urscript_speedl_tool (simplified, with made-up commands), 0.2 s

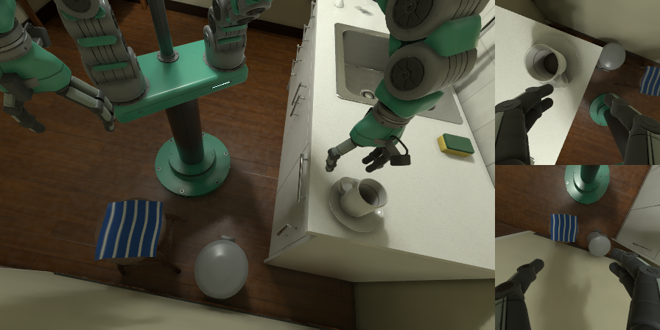R -279 350 260, 0 100 0, 98 0 20, 99, tips 0 -60 146, 12 56 147, -12 56 147. L 283 413 241, 6 99 -10, -99 4 -12, 75, tips 0 48 146, 12 -43 147, -12 -45 147. Camera 1495, 10 87 48, 99 -11 0

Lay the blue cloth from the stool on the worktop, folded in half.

right: speedl(in_tool([0.003, -0.140, 0.243, -0.02, -0.03, 0.58]), a=5)
right: rq_move(84)
right: set_thumb([0.000, 0.016, -0.001])
right: set_index([0.000, -0.034, -0.001])
right: set_middle([0.000, -0.034, -0.001])
left: speedl(in_tool([-0.080, 0.253, 0.039, -0.10, -0.16, 1.15]), a=5)
left: rq_move(133)
left: set_thumb([0.000, -0.026, 0.000])
left: set_index([0.000, 0.031, 0.000])
left: set_middle([0.000, 0.036, 0.000])
